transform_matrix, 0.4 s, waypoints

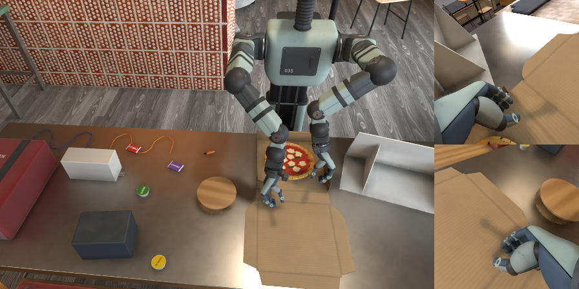R 577 -66 26, 25 57 -78, 19 -82 -54, 20, tips 13 23 105, 17 56 105, 3 56 105, -10 55 102. L 479 82 60, 32 -40 -86, -13 -92 38, 19, tips 13 -23 104, 18 -56 105, 3 -55 105, -10 -56 102. Base. Camera 1273 -179 1016, -70 -10 -71, -11 99 -4
right matrix: 0.950 0.186 0.249 0.577 0.010 -0.819 0.573 -0.066 0.311 -0.542 -0.781 0.026; gripper: 0.020; thumb: 0.013 0.023 0.105; index: 0.017 0.056 0.105; middle: 0.003 0.056 0.105; ring: -0.010 0.055 0.102
left matrix: 0.938 -0.135 0.320 0.479 0.005 -0.916 -0.401 0.082 0.347 0.378 -0.858 0.060; gripper: 0.019; thumb: 0.013 -0.023 0.104; index: 0.018 -0.056 0.105; middle: 0.003 -0.055 0.105; ring: -0.010 -0.056 0.102
base: 0.000 0.000 0.000

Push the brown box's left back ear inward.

right matrix: 0.953 0.174 0.246 0.577 0.002 -0.820 0.572 -0.066 0.302 -0.545 -0.782 0.017; gripper: 0.023; index: 0.017 0.055 0.106; middle: 0.003 0.061 0.107; ring: -0.012 0.072 0.105
left matrix: 0.942 -0.139 0.306 0.492 -0.002 -0.913 -0.408 0.075 0.336 0.383 -0.860 0.066; gripper: 0.020; index: 0.018 -0.055 0.105; ring: -0.011 -0.056 0.102
